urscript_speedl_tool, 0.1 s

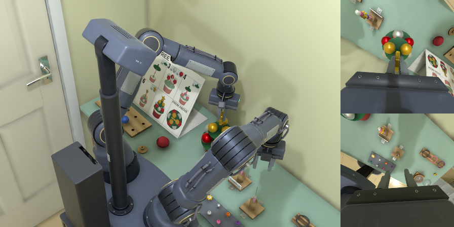R 336 1216 985, 0 100 0, 97 0 -22, 40. L 225 1268 1274, 0 100 0, -94 0 34, 10. Base. Camera 1497, 1 70 71, 100 -2 0

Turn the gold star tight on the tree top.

speedl(in_tool([0.000, 0.000, 0.000, 0.00, 0.00, 0.00]), a=5) # right
rq_move(163) # right
speedl(in_tool([0.000, 0.000, 0.000, 0.01, -0.01, 0.03]), a=5) # left
rq_move(163) # left
set_base([0.000, 0.000, 0.00])
